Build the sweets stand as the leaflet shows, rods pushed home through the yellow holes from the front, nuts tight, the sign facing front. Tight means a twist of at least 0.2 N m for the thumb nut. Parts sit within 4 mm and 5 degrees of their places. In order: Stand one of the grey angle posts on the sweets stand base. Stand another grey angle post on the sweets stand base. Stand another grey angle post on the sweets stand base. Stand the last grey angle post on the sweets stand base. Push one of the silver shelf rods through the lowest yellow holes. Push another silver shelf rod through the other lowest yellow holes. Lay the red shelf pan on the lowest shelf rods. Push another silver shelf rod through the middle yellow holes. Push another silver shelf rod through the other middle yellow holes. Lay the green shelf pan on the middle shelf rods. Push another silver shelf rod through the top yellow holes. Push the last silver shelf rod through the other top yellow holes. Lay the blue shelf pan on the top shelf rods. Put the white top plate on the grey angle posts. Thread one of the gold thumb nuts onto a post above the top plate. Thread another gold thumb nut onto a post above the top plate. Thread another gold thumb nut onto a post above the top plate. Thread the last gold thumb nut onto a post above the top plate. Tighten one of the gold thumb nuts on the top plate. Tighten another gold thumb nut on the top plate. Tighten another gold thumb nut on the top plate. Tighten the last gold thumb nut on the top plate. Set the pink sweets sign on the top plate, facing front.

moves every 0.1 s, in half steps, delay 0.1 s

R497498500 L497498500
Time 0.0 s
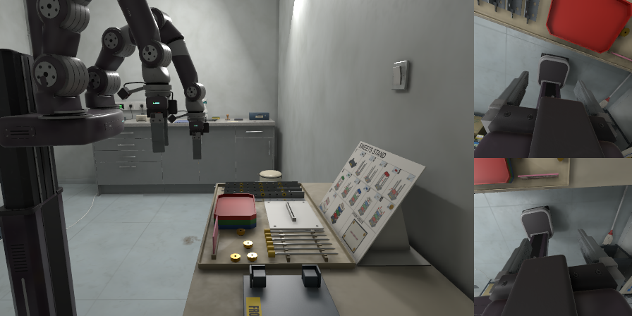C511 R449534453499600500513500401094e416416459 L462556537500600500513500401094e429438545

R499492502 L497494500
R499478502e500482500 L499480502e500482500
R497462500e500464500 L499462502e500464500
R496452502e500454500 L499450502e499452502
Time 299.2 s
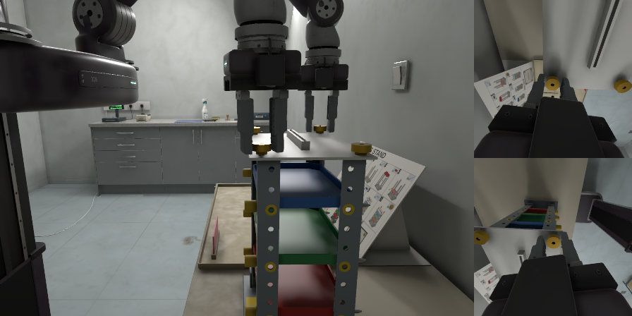C511 R507520358500600500410500457034e472402352 L542519414500600500400500493034e490417426

R497498500498378499500 L497498500500378500500
R497498500497380500500 L497498500500380500500
R497500500497380500500 L497498500500380500500
R497500500499378502500 L498498499500378500500
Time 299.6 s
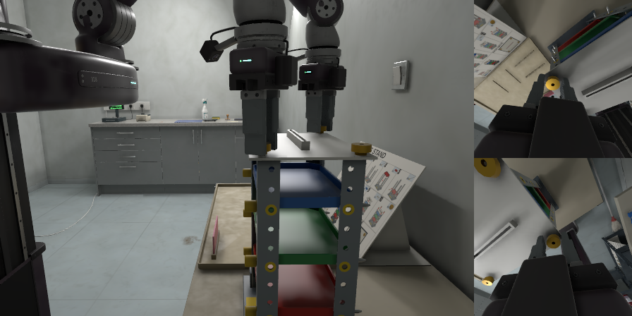C511 R507520358501600500477500403034e472402353 L542519414500600500443500418034e490417426

R498498499500378500500 L498498499500378500500
R498498499500378500500 L497500500500378500500
R497498500498380499500 L497500500500380500500
R497498500498380499500 L497498500500380500500
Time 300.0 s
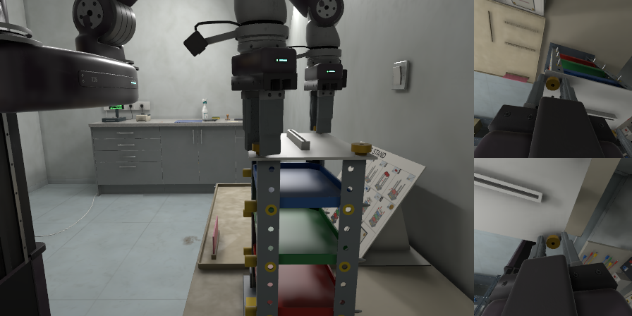C511 R507520358500600500561500421034e472402352 L542519414500600500528500404034e490418426

R497498500498378499500 L497498500501378498500
R497498500498378499500 L497498500501378498500
R497498500498378499500 L497498500498378499500
R497500500497380500500 L499498502498380499500
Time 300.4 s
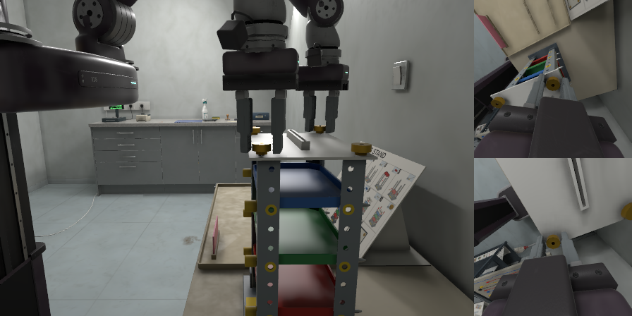C511 R507520358500600500600500498034e472402352 L542519414500600500592500461034e490417426

R499500502497378500500 L499498502500380500500
R499498502498378499500 L497498500500378500500
R498498499500378500500 L497498500500378500500
R496498499500380500500 L497498500501378498500
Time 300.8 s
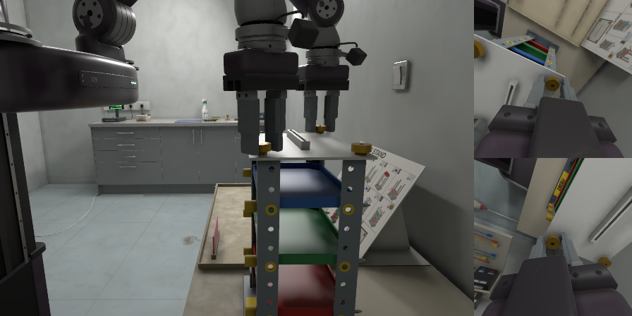C511 R507520358500600500564500576034e472402352 L542519415499600500588501547034e490417426

R497498500498388499500 L498498499501386498500
R497498500498428499500 L498498499500428500500
R497498500500480500487 L497498500500482500487
R499498502501544498500 L497498500500546500500
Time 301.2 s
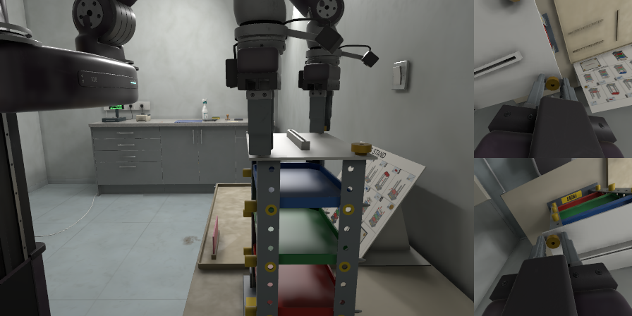C511 R507520358500600500517500598028e472402352 L543519414499600500552500585025e490418426

R500498500501596498500 L497498500500594500500
R497500500502618501500 L497498500500618500500
R497500500503622500500 L497498500500622500495
R497500500501622498493 L497498500500622500500
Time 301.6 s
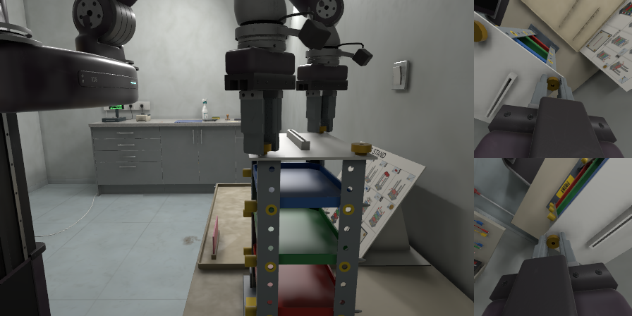C511 R507520358500600500581500559026e472402352 L543519414500600500597500525025e490417425

R497500500500622500504 L497498500500622500500
R497500500503622500500 L497498500500622500500
R497500500503622500500 L497498500500622500500
R497500500503622500500 L497498500500622500500
